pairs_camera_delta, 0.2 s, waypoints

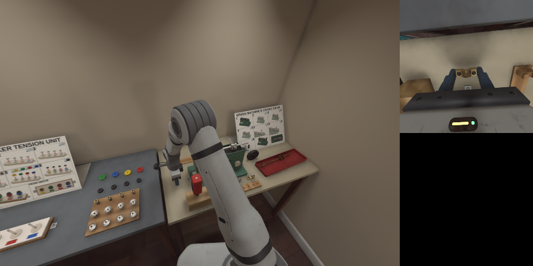R -139 272 827, -1 78 62, -32 -59 74, 49. Base. Camera 766, 0 -79 -62

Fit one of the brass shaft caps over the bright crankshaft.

position x=+4 y=-46 z=-35 rotation rx=-0.1 ry=+0.0 rz=+0.0 grip=-12 | base forward=+0 left=+0 turn_left=+0.0
